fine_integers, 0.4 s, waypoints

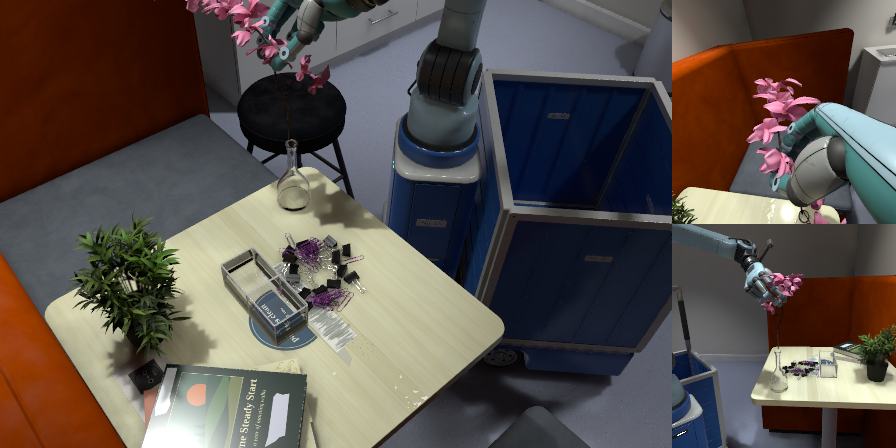R 588 359 1078, 51 42 -75, 62 -79 -2, 16, tips 18 38 147, 27 69 147, 7 75 149, -12 51 67, -26 50 60. Camera 426 1239 1625, 4 -68 -73, -100 -8 2
58845,35867,107758,-25825,-8861,-9658,1573,1761,3848,14713,2709,6857,14690,665,7545,14854,-1201,5138,6663,-2623,4964,6044

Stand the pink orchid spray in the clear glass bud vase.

58797,36039,104824,-25982,-8929,-9436,97,1579,5798,14078,2659,6378,14534,625,6072,14185,-1206,5121,6679,-2557,4917,6083
